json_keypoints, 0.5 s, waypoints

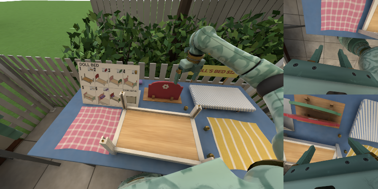R 498 -359 1040, 0 0 -100, 7 -100 0, 108. L 337 333 1103, -1 1 -100, -48 -88 0, 50. Base. Head -14 47. Camera 141 -19 1378, 66 -16 -73, -24 -97 0
{"right": {"points": [497.6, -359.1, 1159.8, 493.3, -294.9, 1039.9, 501.7, -422.9, 1039.7]}, "left": {"points": [338.0, 332.3, 1222.9, 320.5, 302.3, 1102.8, 353.8, 364.0, 1103.0]}, "base": [0.0, 0.0, 0.000], "head": [-0.239, 0.823]}

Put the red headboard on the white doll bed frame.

{"right": {"points": [533.2, -328.9, 1152.1, 507.8, -291.9, 1032.0, 559.1, -365.9, 1032.1]}, "left": {"points": [338.6, 332.6, 1222.5, 321.1, 302.5, 1102.5, 354.4, 364.2, 1102.6]}, "base": [0.2, 0.0, 0.000]}
